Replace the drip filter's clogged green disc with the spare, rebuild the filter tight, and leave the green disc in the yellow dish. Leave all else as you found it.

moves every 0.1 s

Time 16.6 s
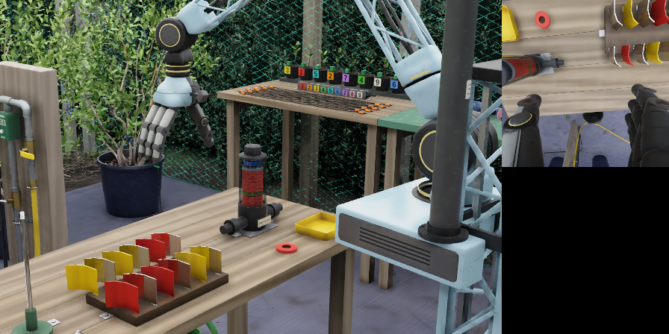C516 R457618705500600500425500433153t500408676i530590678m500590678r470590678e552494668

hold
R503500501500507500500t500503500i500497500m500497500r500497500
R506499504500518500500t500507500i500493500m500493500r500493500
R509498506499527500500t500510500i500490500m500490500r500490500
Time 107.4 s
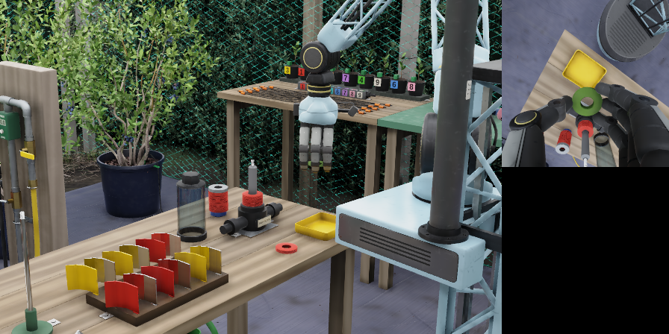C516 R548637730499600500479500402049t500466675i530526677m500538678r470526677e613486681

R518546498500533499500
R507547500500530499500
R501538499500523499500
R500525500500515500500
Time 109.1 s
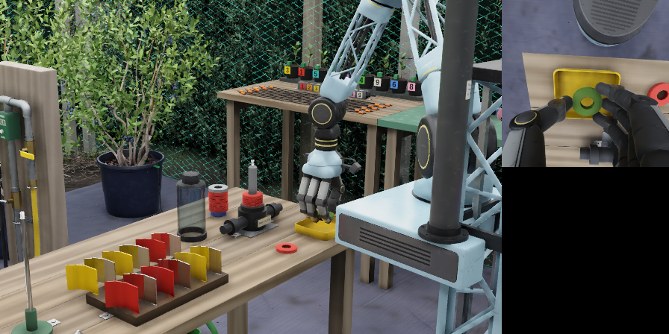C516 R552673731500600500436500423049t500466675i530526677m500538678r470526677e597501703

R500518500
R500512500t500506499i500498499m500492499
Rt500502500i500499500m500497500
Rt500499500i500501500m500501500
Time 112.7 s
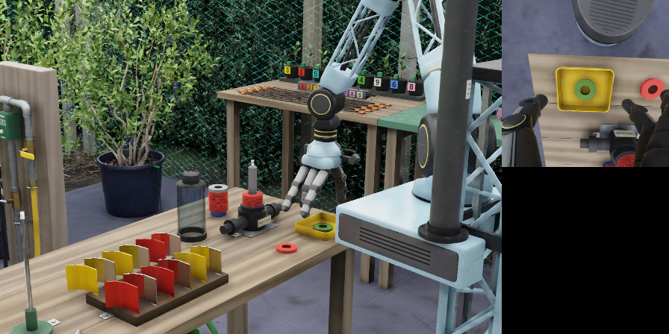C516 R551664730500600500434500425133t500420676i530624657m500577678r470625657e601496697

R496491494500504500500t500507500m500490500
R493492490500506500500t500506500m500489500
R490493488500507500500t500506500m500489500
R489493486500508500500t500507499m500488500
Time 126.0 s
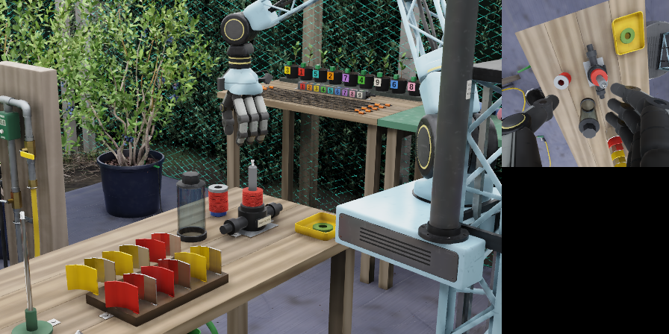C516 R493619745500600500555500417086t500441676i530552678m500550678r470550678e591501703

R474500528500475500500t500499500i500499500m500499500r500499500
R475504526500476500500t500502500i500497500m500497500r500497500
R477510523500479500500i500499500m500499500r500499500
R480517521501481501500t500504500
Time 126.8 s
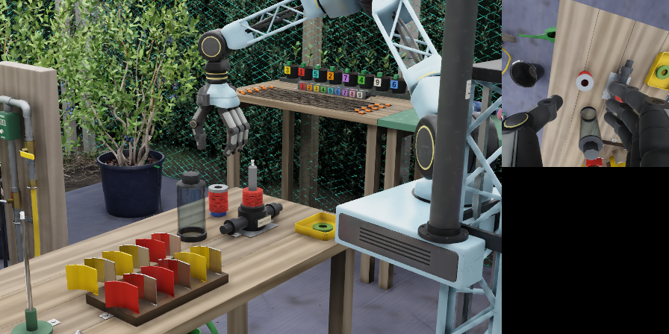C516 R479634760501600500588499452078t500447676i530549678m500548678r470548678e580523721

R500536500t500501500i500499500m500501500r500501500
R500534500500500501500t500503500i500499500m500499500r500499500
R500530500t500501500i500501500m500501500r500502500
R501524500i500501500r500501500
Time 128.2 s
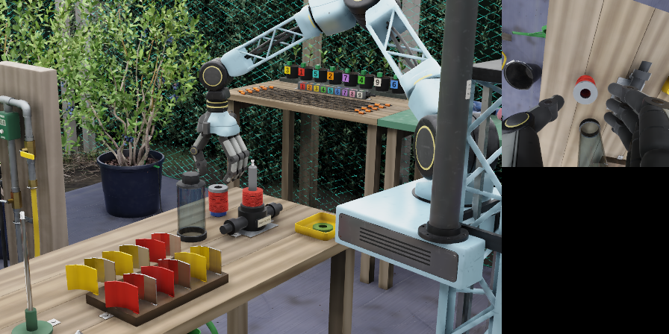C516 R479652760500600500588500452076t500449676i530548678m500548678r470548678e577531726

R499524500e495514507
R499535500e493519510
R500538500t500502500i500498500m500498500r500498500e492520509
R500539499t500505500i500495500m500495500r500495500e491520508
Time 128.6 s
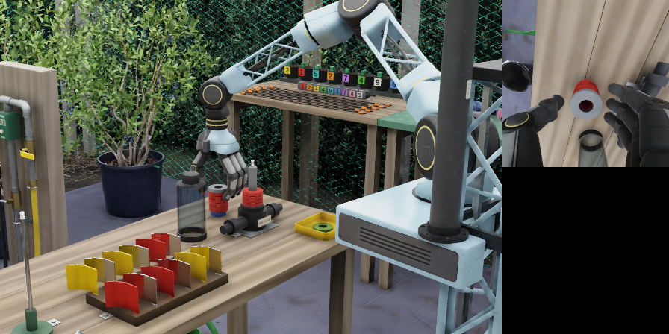C516 R478667760500600500588500452075t500450676i530547678m500548678r470548678e574538729

R500536499t500508500i500491500m500491500r500491500e492519508
R500526500t500511500i500489500m500489500r500489500e494514506
R500517500t500512500i500488500m500488500r500488500e495509503
R500508500t500512500i500488500m500488500r500488500e498504501
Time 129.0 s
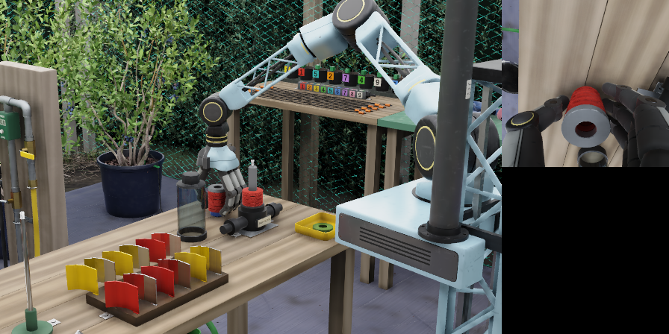C516 R478677760500600500588500452053t500460676i530535678m500536678r470535678e571545732

Rt500512500i500488500m500501500r500488500e500502501
Rt500500499i500488500m500503500r500488500
R500501500t500502499i500497500m500498499r500497500
R499500500t500507497i500500499m500489498r500500499
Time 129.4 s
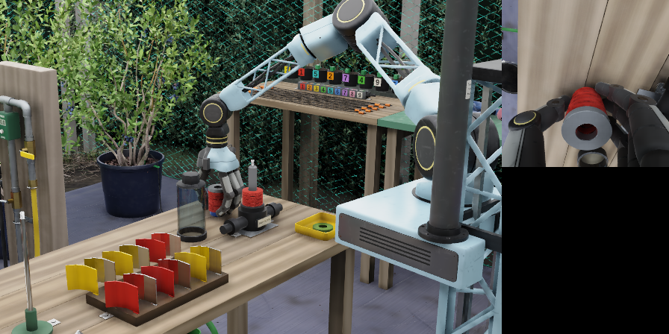C516 R478677760500600500588500452052t500463676i530526678m500538678r470525678e571545732

Rt500516496i500499498m500486498r500498498
R499500501t500521494i500494497m500485497r500494497
R498500501
Ri500493498m500482496
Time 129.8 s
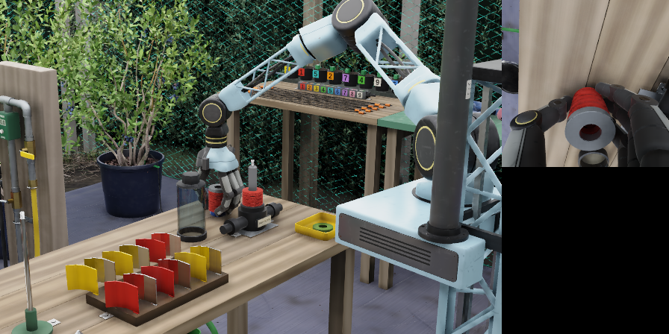C516 R478677761500600500588500452048t500467675i530525677m500539679r470522676e571546732

Rm500480496
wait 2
R500492500
R500482500
R500466500500499500500
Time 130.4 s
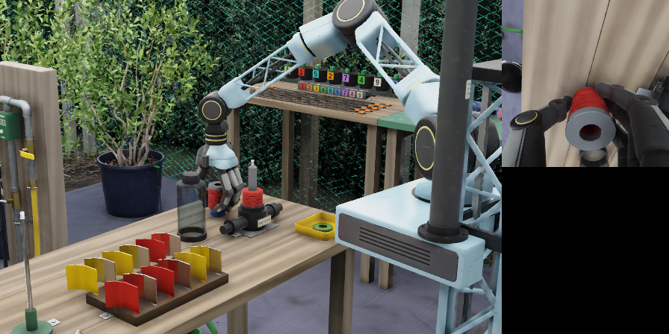C516 R478674761500600500588500452048t500467675i530525677m500539679r470522676e572544731

R500453500
R500444500500499500500
R501443500500499500500
R500442500
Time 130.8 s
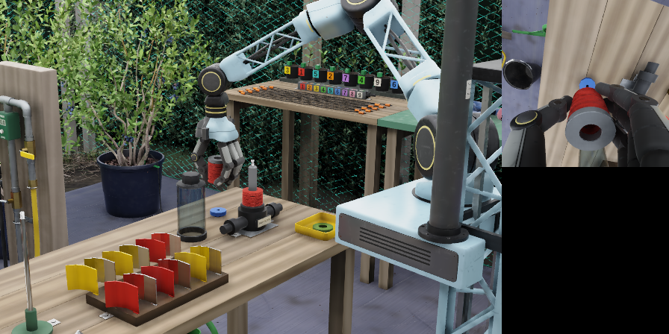C516 R478653760499600500588501453048t500467675i530525677m500539679r470522676e576532726

R502443498500499499500e512477488
R509448490500498499500e517474486
R519457480
R529473469499498500500
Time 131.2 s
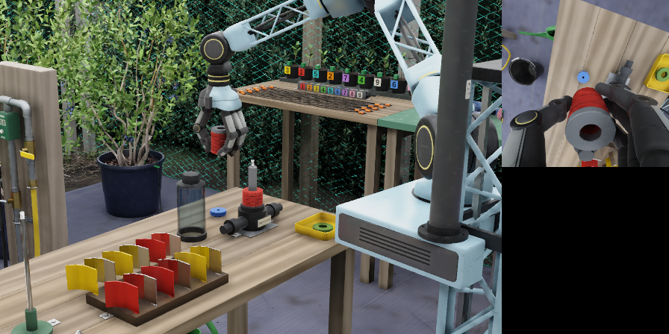C516 R481631756500600501589500455048t500467675i530525677m500539679r470522676e583520720

R536488462
R539498459
R538499460499499500500
R530500467
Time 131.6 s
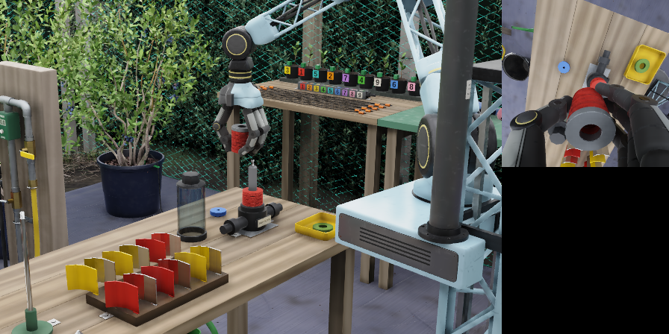C516 R496628740499600501590501457048t500467675i530525677m500539679r470522676e596507710

R521501478499499499500e518492494
R510501489e511501502
hold
hold
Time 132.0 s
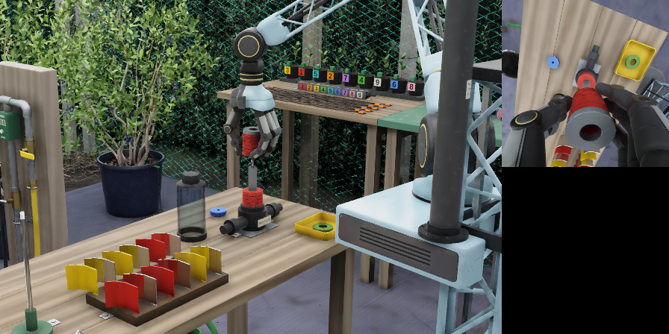C516 R502628734500600500590500457048t500467675i530525677m500539679r470522676e601505708

hold
hold
hold
hold
hold
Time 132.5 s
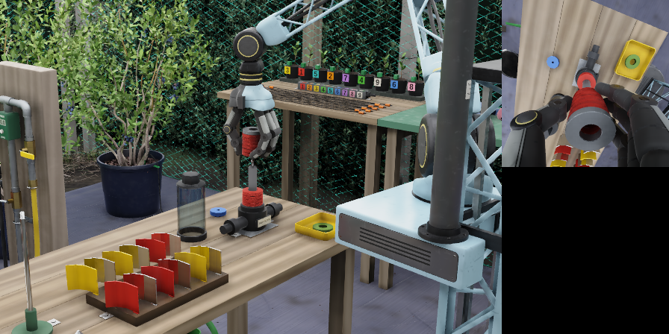C516 R502628734500600500591500457048t500467675i530525677m500539679r470522676e601505708

R500507501
R501515501
R501517501
R500514500
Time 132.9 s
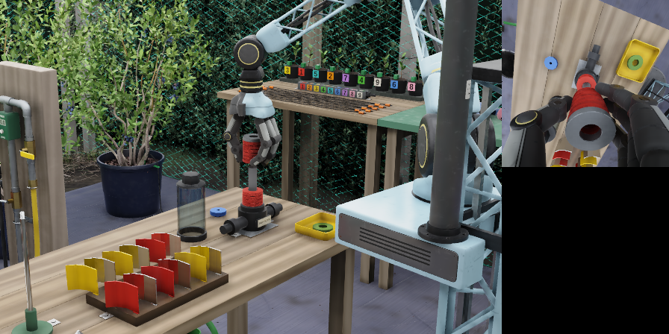C516 R502634735500600500591500457048t500467675i530525677m500539679r470522676e600507710

R500512500
R500513500t500516496i500494499m500479495r500497500
R501513500
R500514499
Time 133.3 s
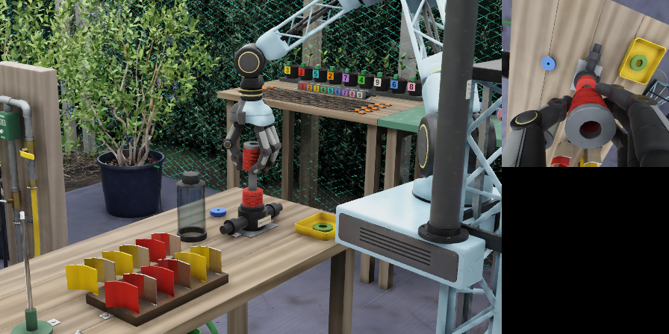C516 R502639735500600500590500457048t500467675i530525677m500539679r470521676e598509713

R500518500
R500522500
R500523500
R500523500
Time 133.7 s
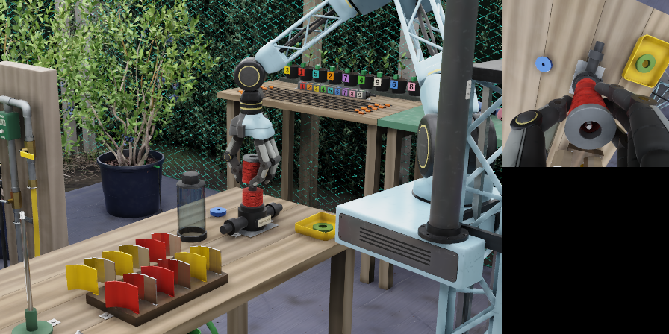C516 R502649735500600500590500457048t500467676i530525677m500538679r470521676e596513716

R500519500
R500514500t500513497i500496499m500484497r500499499
R500507500t500504499i500499500m500495499r500499500
Rt500499500i500501500m500501500r500501500
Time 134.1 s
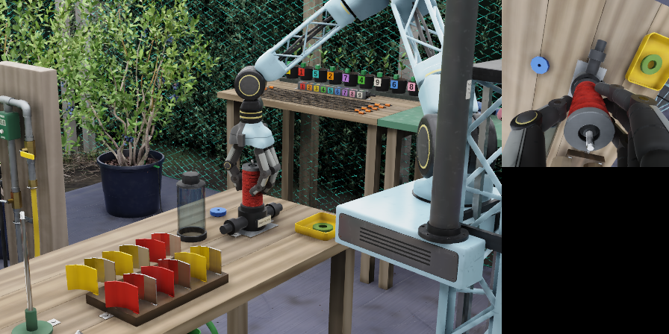C516 R502653735500600500591500457050t500466676i530525677m500539678r470521676e593516718

R500501500
Rt500499500i500501500m500501500r500501500
Rt500499500i500501500r500502500
Rt500497500i500503500m500503500r500504500
Rt500493500i500511500m500506500r500512501
Rt500489500i500519500m500510499r500520501
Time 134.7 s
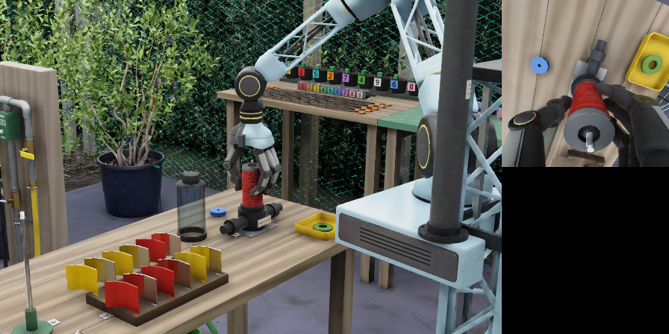C516 R502654735500600500591500458057t500463676i530529677m500543679r470526676e593516718

Rt500488500i500518500m500510499r500520501
Ri500512501m500507500r500515501
Rt500495500i500505501m500503500
Rm500499500
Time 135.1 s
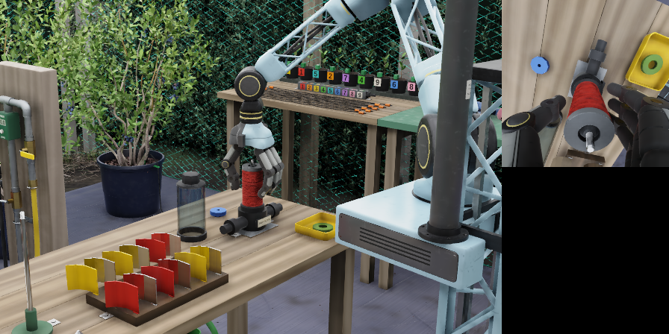C516 R502654735500600500591500457077t500452676i530547678m500552678r470546678e593516718

R500498500t500502500i500498500r500498500
R500488500t500504500i500495500m500495500r500495500
R500476500m500495500
R501461500t500503500m500495500r500497500
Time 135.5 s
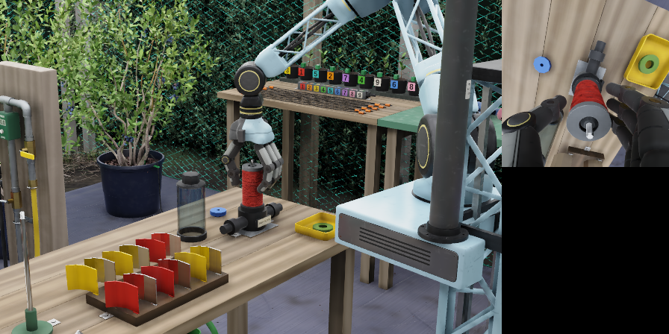C516 R502649735500600500591500458071t500454676i530543678m500548678r470543678e595513716

R500450500m500495500e516480483
R498445502m500495500e515480482
R495447505t500502500i500498500m500499500r500499500e510484484
R485459516t500506500i500496500m500499500r500497500e499496496
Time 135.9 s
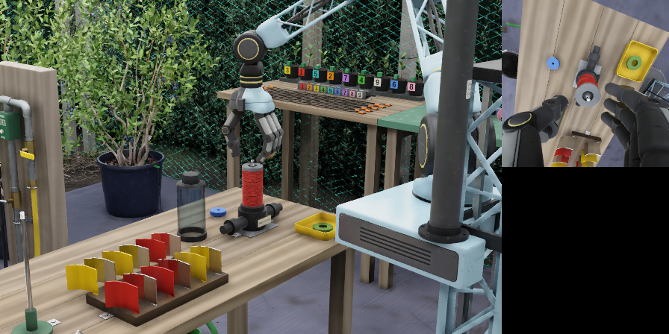C516 R501627736500600500590500457065t500456676i530542678m500544678r470542678e601505708

R473474528t500501500i500499500m500498500r500499500e486511510
R465493537t500499500e474523521
R462507539r500501500e468531525
R464519537i500501500e467535526
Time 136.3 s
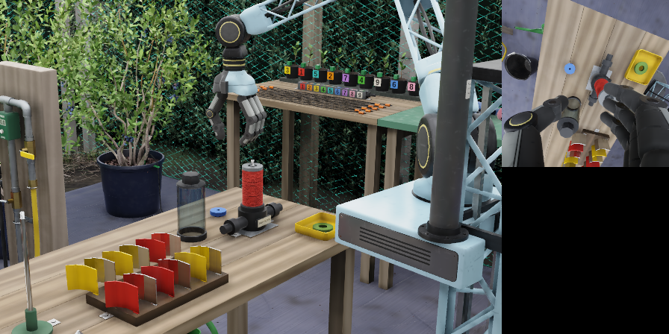C516 R489622749500600499590499457062t500457676i530541678m500542678r470541678e592513715

R468529534
R477541524
R487550513
R495555505502501501500
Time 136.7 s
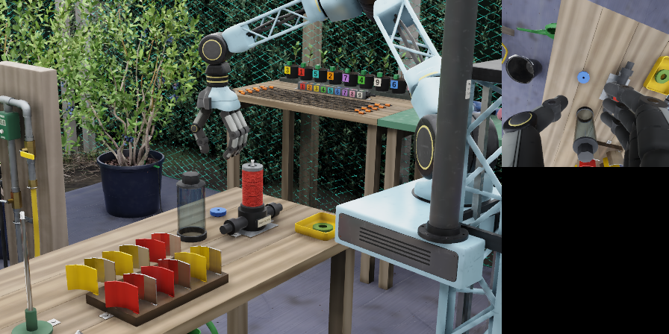C516 R479637759501600499590499457063t500456676i530541678m500542678r470541678e581527724

R499557501
R501557500
R501553500e492527514
R500541499
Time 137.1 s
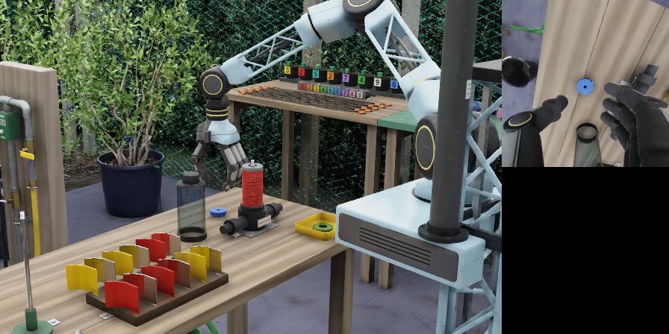C516 R479660760500600500590500457063t500456676i530541678m500542678r470541678e576537729

R501528499
R500513499
R500505500500500500500
hold
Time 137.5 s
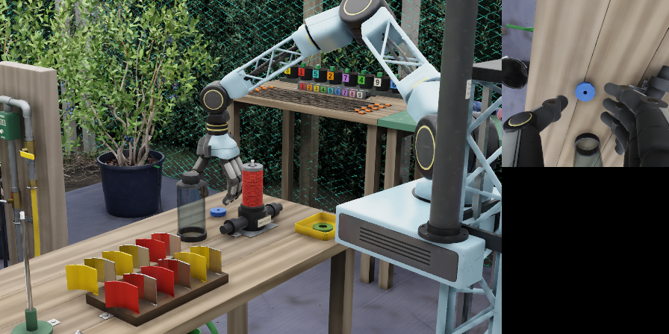C516 R479668760500600500590500457063t500456676i530541678m500542678r470541678e575541731

hold
hold
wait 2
R500506500500512500500
R499513501500525500500
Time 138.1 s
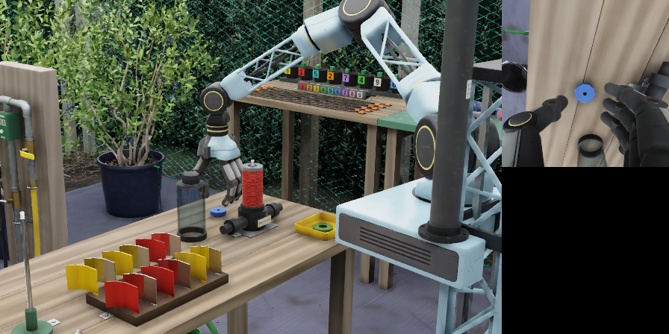C516 R479669760500600500585500447063t500456676i530541678m500542678r470541678e575541731

R499521501500529500500
R499525501500526500500t500502500i500498500m500498500r500498500
R500522501500516500500t500505500i500494500m500495500r500495500
R500515500500506500500t500509500i500491500m500491500r500491500
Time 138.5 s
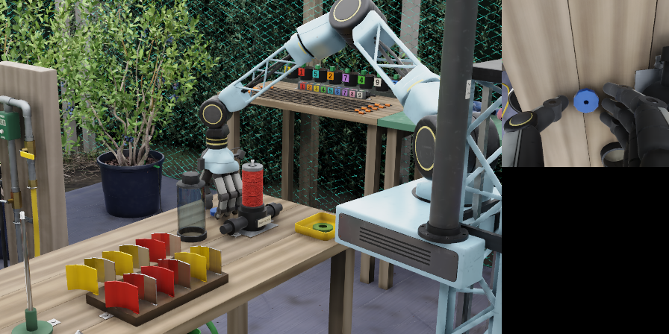C516 R478679760500600500565500424058t500458676i530538678m500539678r470539678e569544731

R501507500t500511500i500489500m500489500r500489500
Rt500512500i500488500m500488500r500488500
R500502500t500512500i500488500m500488500r500488500
R500502500500500500500t500501500i500500499m500499500r500501500
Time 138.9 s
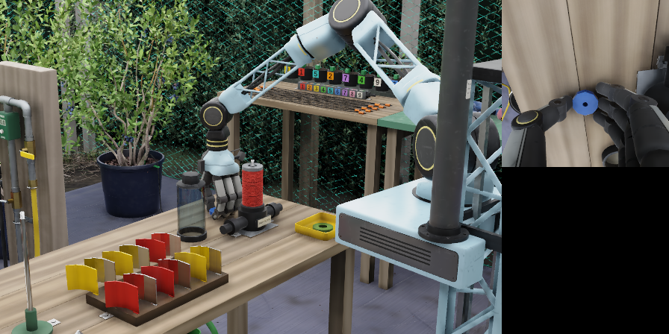C516 R478679760500600500564500424042t500467677i530525678m500532679r470525678e569544731

Rt500502498i500502499m500498498r500502499
Rt500505498i500503499m500496498r500502499
Rt500506498i500499500
Rt500507498m500494499r500498499
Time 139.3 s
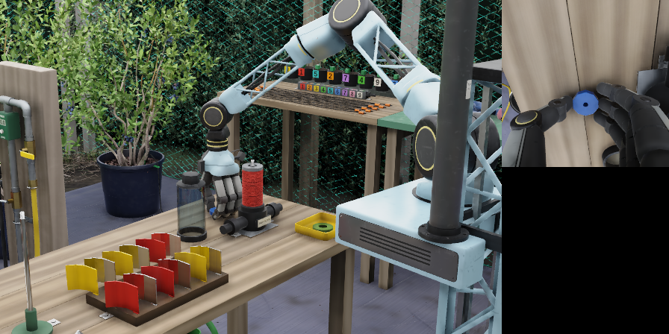C516 R478679760500600500564500423042t500467675i530528677m500532678r470528677e569544731

Ri500498500r500498500
Rm500493499
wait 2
R500493499500499500500
R500484499500498500500
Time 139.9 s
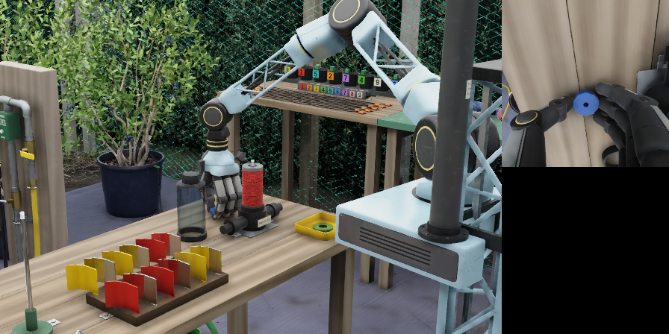C516 R478679760500600500564500423041t500468675i530526678m500532678r470526677e569544731

R500469500500495500500
R500458500500493500500
R500451500500492500500e515478493
R500448499500491500500e515479492
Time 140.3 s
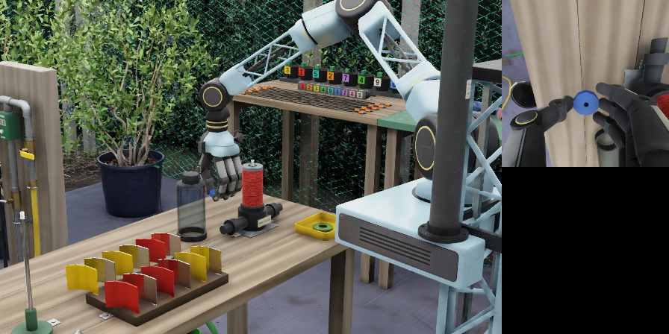C516 R478663760500600500571500429042t500468675i530526678m500533678r470526677e573536728

R500447500500491500500
R500448500500491500500
R501448499500491500500
R505450496499491499500
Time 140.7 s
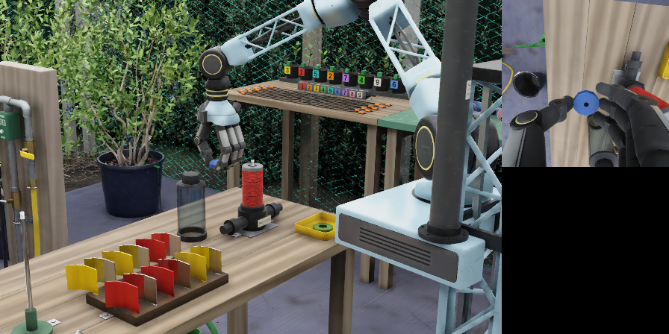C516 R479641760499600501580501439042t500468675i530526678m500533678r470526677e579526723

R514458486499490499500
R523469475499489500500
R532483467500490500500e533473485
R535493464500491500500
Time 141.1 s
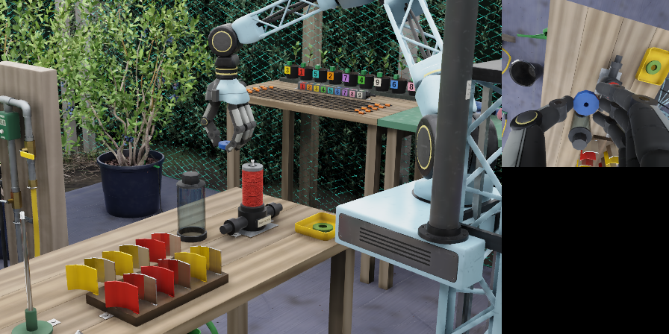C516 R487627751500600501588501452041t500468675i530526678m500533678r470526677e589515717

R535500463499491500500
R533501464499492499500e531486490
R527501472499494499500e529496499
R518500482499496499500e521500501
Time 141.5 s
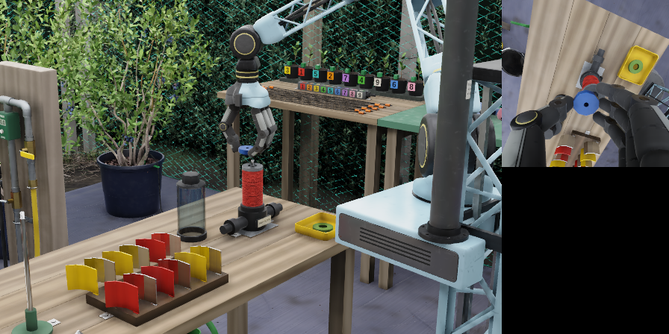C516 R500627737500600501593501462041t500468675i530526678m500533678r470526677e602508712

R509500492
Rt500505500i500499500m500491498r500499500
R500500500499500500500
hold
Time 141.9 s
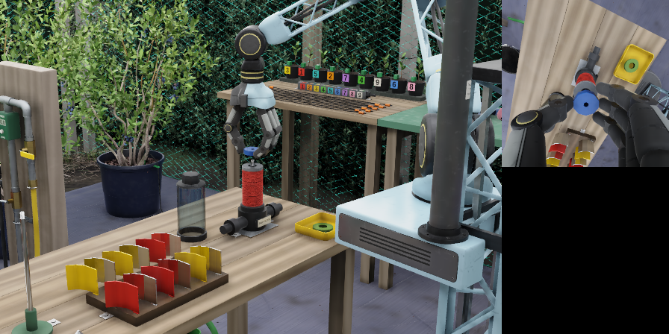C516 R503627734500600500593500464041t500468676i530526677m500533678r470525677e605509712

hold
Rt500507499i500498500m500490498r500499500
hold
R500500500
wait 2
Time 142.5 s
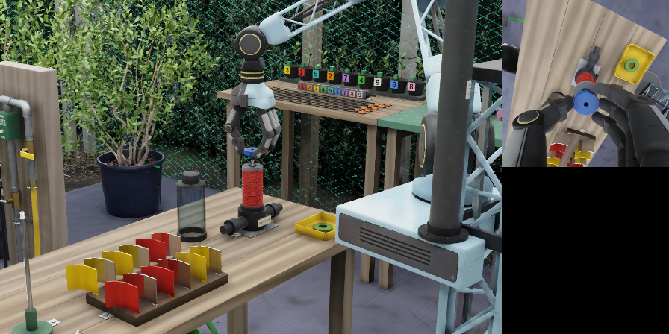C516 R503627734500600500593500464041t500469676i530524677m500533678r470524677e605509712

R500504500
R500509501
R500510501
R500508500
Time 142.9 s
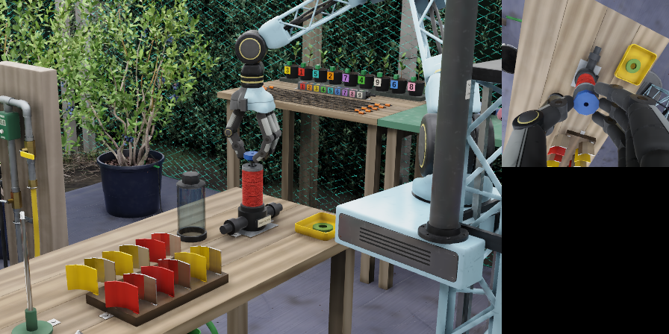C516 R503630735500600500593500464041t500469676i530524677m500533678r470524677e604510713

hold
hold
hold
R501502500t500508498i500499500m500488498r500498500
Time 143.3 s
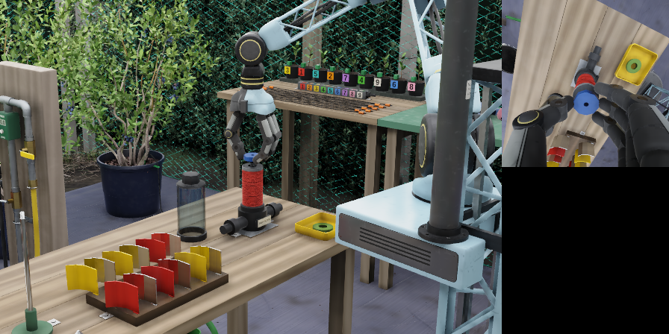C516 R503631735500600500593500464041t500469676i530524677m500533678r470524677e604510714

R500505500t500511497i500497499m500487497r500497499
R500506500r500497499
R500505500500503500500t500512497i500497499m500485497r500497499
R501503500500520500500
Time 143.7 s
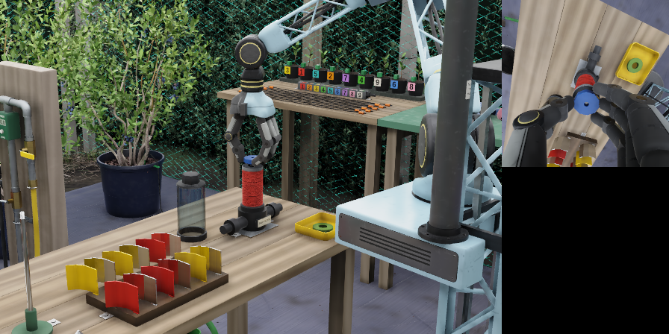C516 R503633735500600500592500460040t500470676i530521677m500532678r470521676e603511714

R501502501501538500500
R501501501501548500500
R501501501500550500500
R502502501500550500500
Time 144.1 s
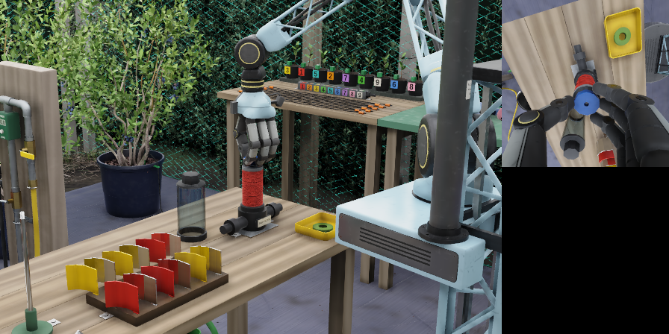C516 R503633735500600500547500412040t500470676i530520676m500533679r470520676e598504707

R502501500500550500500
R502501500501550500500
R502502500501550499500e485488483
R502501500500550499500
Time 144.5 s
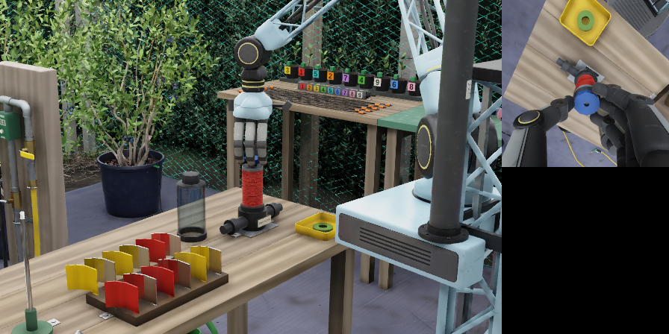C516 R503633735500600500477500403040t500470676i530520676m500533679r470520676e591498699

R502501500500550500500
R502501499501550500500
R501501499501550499500
R501501499500550499500
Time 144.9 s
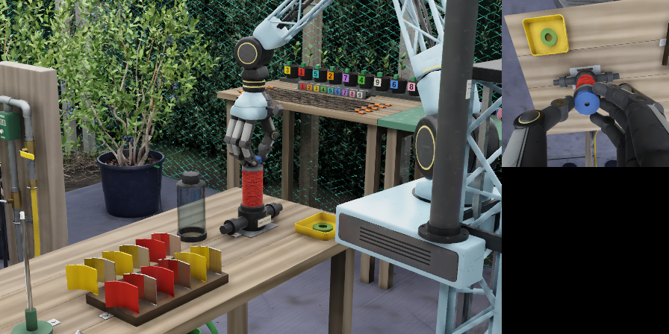C516 R504633735500600500419500442040t500470676i530520676m500533679r470520676e585494692

R501501499500550499500
R501501498501550499500
R500501498501550499500
R500501499500550500500
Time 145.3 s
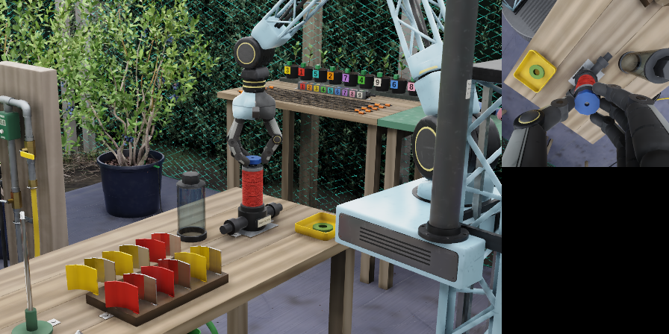C516 R504633734500600500400500510040t500470676i530520676m500533679r470520676e579491685

R500501499500550500500
R500501499500550499500
R500501499500550499500e488498489
R499501499500549499500
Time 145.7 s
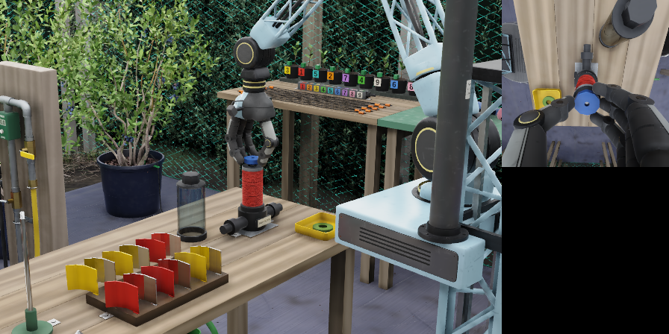C516 R504633734499600500431500573040t500470676i530520676m500533679r470520676e574490679

R499500499500548499500
R499500499500548499500
R499500499500548500500
R499500500500548500500
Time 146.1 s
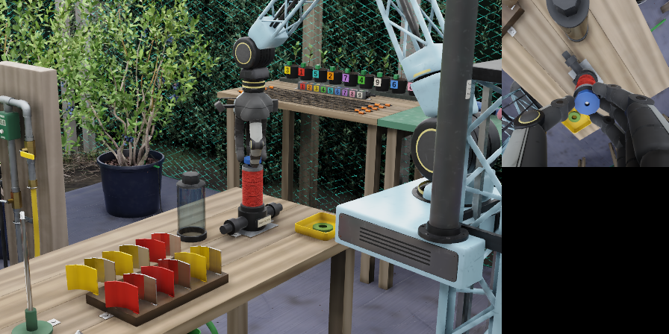C516 R503633734499600500494500600040t500470676i530520676m500533679r470520676e569489674

R499500500500547499500
R499500500500547499500
R500500500500547500500
R500500500500548500500
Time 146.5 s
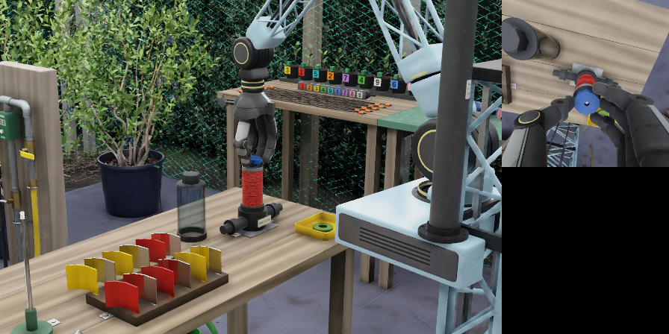C516 R503633734500600500558500581040t500470676i530520676m500533679r470520676e564489669

R500500501500548500500
R500500501500547500500e491501493
R500500501500547500500
R500500501500548500500
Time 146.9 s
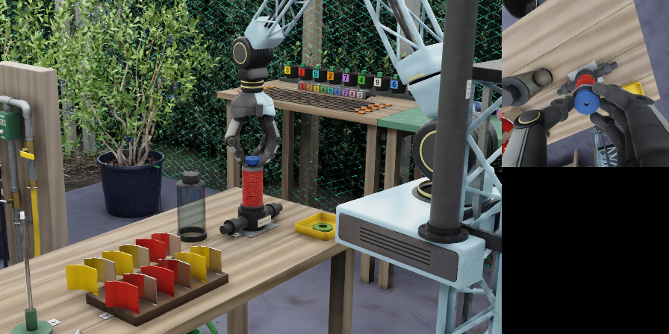C516 R503633734500600500597500525040t500470676i530520676m500533679r470520676e559489666

R500500500500548500500
R500500501500549500500
R501500501500549500500
R501500500500549500500
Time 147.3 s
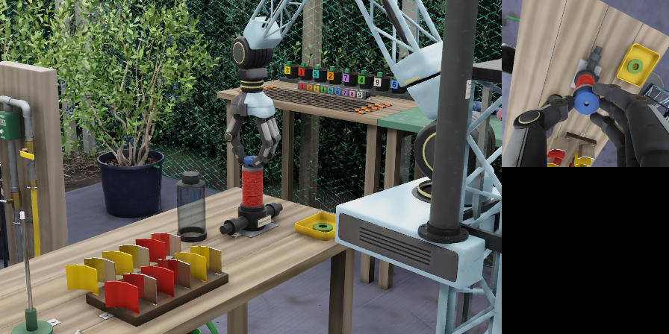C516 R503633734500600500590500456040t500470676i530520676m500533679r470520676e554490661

R501500500500546500500
R501500500500529500500
R500500500500511500500
hold
